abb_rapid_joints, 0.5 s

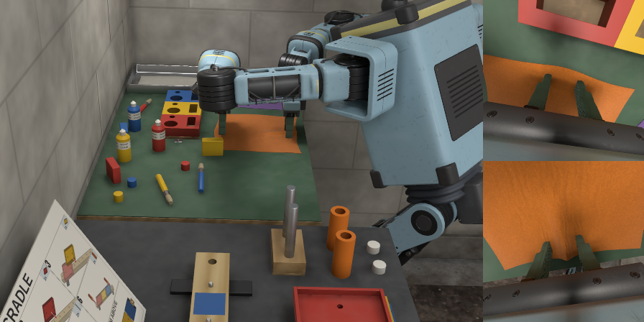R joints 110 -12 -98 93 -97 84 -118, 323 149 14, -1 0 -100, 69 -73 0, 39. L joints 111 55 -96 109 -97 81 -82, 477 280 14, 1 1 -100, 68 -73 0, 39. Torso joints 406. Base. Camera -716 1513 898, 58 -64 -50, -73 -68 3
T_ROB_R: MoveAbsJ [109.9,-12.2,-97.6,92.8,-96.5,84.3,-117.6], vmax, fine, tool0;
T_ROB_R: g_MoveTo 38.7;
T_ROB_L: MoveAbsJ [111.1,55.3,-96.1,109.1,-97.1,80.9,-82.3], vmax, fine, tool0;
T_ROB_L: g_MoveTo 38.6;
Set_torso [405.8];
Set_base [0.0,0.0,0.0];

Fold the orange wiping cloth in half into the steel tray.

T_ROB_R: MoveAbsJ [109.9,-12.3,-98.0,92.8,-96.9,84.2,-117.5], vmax, fine, tool0;
T_ROB_R: g_MoveTo 25.6;
T_ROB_L: MoveAbsJ [110.8,55.1,-96.2,108.7,-96.9,80.9,-82.6], vmax, fine, tool0;
T_ROB_L: g_MoveTo 25.3;
